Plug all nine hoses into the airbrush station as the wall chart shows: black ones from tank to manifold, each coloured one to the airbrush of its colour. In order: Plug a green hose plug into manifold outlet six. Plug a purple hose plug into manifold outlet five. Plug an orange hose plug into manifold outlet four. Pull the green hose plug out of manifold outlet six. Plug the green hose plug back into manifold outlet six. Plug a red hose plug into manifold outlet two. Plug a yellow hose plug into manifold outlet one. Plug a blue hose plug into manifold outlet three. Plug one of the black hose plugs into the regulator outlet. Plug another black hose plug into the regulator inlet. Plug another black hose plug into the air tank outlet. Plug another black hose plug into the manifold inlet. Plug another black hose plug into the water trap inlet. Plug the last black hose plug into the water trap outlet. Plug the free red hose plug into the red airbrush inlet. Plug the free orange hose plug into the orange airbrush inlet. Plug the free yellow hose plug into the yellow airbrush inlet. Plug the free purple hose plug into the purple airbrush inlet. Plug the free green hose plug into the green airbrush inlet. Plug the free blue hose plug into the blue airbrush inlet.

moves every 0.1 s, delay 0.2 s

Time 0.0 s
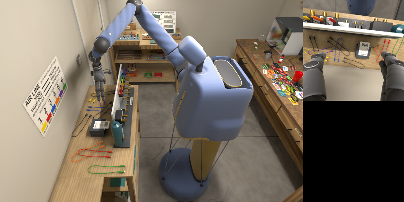C543 R415715512500600499508499400152t500408677i515590678m485590678e473605604

R501499499
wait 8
R503498497500499500500t500501500i500499500m500499500
R507495492500492500500t500509500i500491500m500491500
R512491485500484501500t500512500i500488500m500488500
R518487478500476501500t500511500i500489500m500489500
R522484473500471500500t500509499i500490499m500490499e508485485
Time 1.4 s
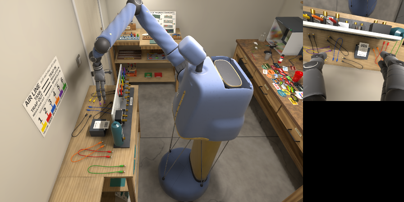C543 R416714511500600499516499401149t500413677i515585679m485585679e473605604

R523483471500468500500t500507499i500489499m500489499e509483482
R524483469500466500500t500506500i500489500m500489500e509484482
R524483470499466500500t500506500i500488500m500488500e509486484
R524483470499466500500t500507500i500488500m500488500e509486485
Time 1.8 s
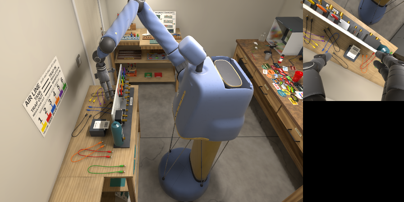C543 R426708500499600499556500417122t500425676i515570678m485570678e477598597

R524483471499466500500t500508500i500488500m500488500e510487484
R524483469499466500500t500508500i500488500m500488500e510487483
R524484469499466500500t500509500i500488499m500488499e510488483
R524485469499466500500t500509500i500488494m500488494e509487482
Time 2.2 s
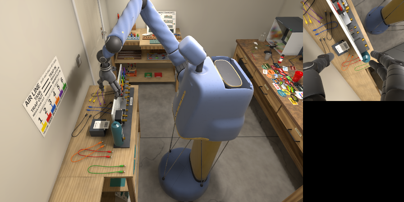C543 R436701488499600498589500454100t500433677i515556678m485556678e482591590

R524490470499466499500t500509500i500488489m500488489e507490483
R524494469499466499500t500509500i500487484m500487484
R524498470499466500500t500510499i500489487m500489487
R524499469499466500500t500512493i500489493m500489493
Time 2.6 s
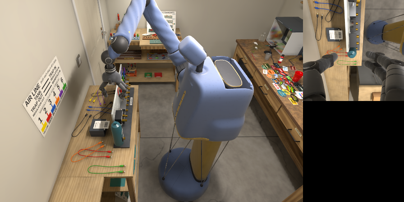C543 R446697476500600498600500503074t500444677i515540670m485540670e487585581

R525499469499466499500t500512488i500491498m500491498e505493480
R525499470499466499500t500512483i500494499m500494499e506493478
R524499470499466499500t500512488e506493478
R524499469499466499500t500509494i500499500m500499500e505494478
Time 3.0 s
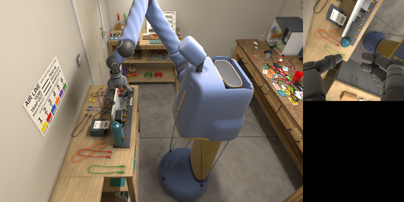C543 R456697463502600498586500551046t500459668i515528660m485528660e490582572

R524499469499466499500t500507498e506494476
R524499469499466499500t500503501e507494475
R524499470499466499500t500498502i500496499m500496499e508494475
R525499470499466499500t500502500i500499500m500499500e509494474
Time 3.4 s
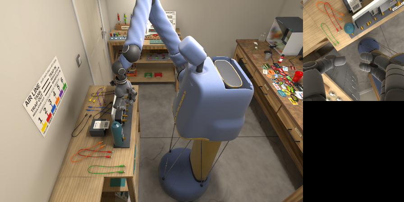C543 R466696451504600499550499587033t500470659i515526660m485526660e494578560

R525499469499466499500t500503499e511494472
R524499469499466499500i500502500m500502500e512495471
R521500473499470499500e512496474
R518500477499475499500i500501500m500501500
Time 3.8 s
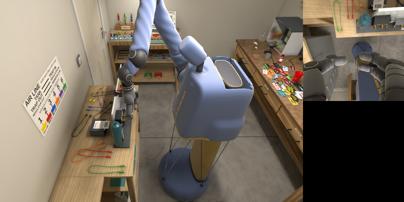C543 R477696439505600501502499600030t500472659i515524660m485524660e500575548

R515499481499479499500
R512499485500484499500
R507499492500491500500
hold
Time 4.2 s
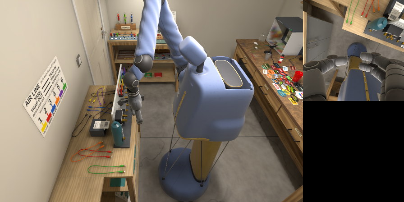C543 R484697430505600502466500594030t500473659i515526660m485526660e506573538

R502499499
hold
hold
hold
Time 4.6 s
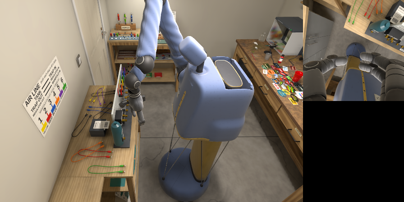C543 R485697429505600503462500592030t500473659i515526660m485526660e507573536

R502499498
R503498498
hold
hold
hold
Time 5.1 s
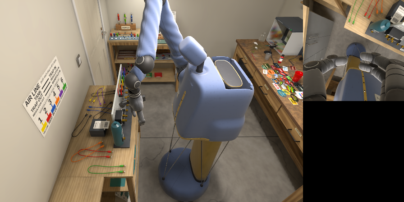C543 R485696429505600503462500592030t500473659i515526660m485526660e507573536

R501498499
R501494499e498495500
R501488499e498489500
R501482499e498483500
R502477499e500480500
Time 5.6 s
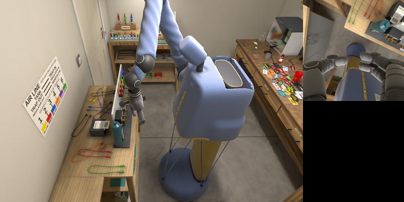C543 R485695429505600503462500592030t500473659i515526660m485526660e507572536

R502473499e501478501
R502474499e501478500
R501477499e499479500
R501478499e498479499
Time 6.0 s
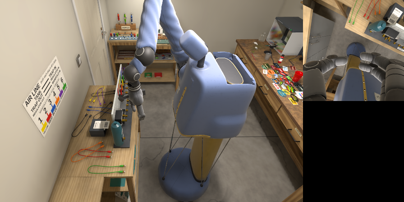C543 R486685429505600502462500592030t500473659i515526660m485526660e508564537

R501479499e498479499
R501478498e499478499
R502478499e499479499
R502477499e499479500
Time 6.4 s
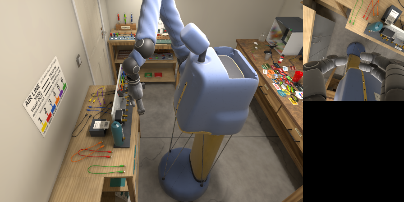C543 R485676429505600503462500592030t500473659i515526660m485526660e508554537

R501477499e499479500
R501479499e499480499
R502480499e498480499
R502478499e499479500
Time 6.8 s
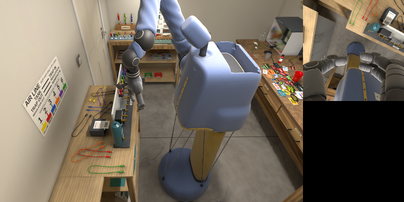C543 R485666429505600502462500592030t500473659i515526660m485526660e508545537

R501478499e498479500
R501478499e499479499
R502480498e498480499
R502484498e496482498
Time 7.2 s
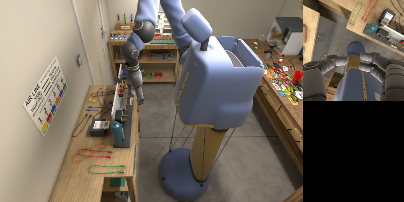C543 R485657429505600503462500592030t500473659i515526660m485526660e508536537

R501490499e496487498
R501496499e498495499
Re499500500
hold
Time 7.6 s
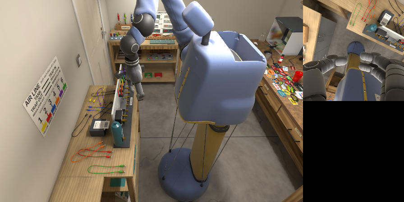C543 R485652429505600503462500592030t500473659i515526660m485526660e507528536

hold
hold
B499502498
B497510489
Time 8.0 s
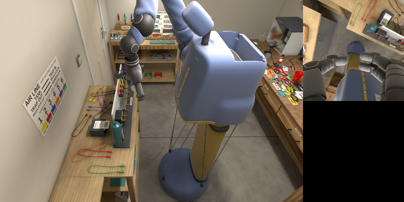C543 R485652429505600503462500592030t500473659i515526660m485526660e507528536

B494523475
B490537462
B487548451
B486556442
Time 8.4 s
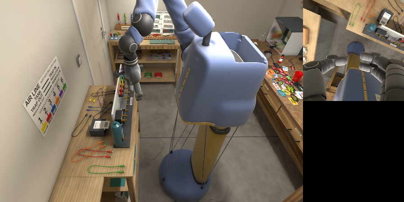C543 R484652429506600502466500594030t500473659i515526660m485526660e510528534

B485559439
B485559439
B486554444
B488547452
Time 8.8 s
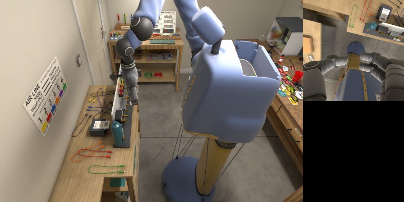C543 R482652422506600502482499598030t500473659i515526660m485526660e523528523

B491535464
B494522478
hold
hold
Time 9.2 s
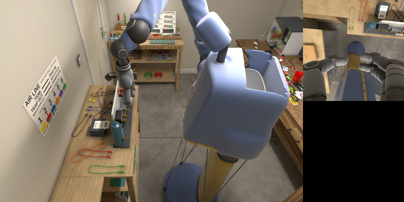C543 R477652419506600501495499600030t500473659i515526660m485526660e533529514

hold
hold
hold
hold
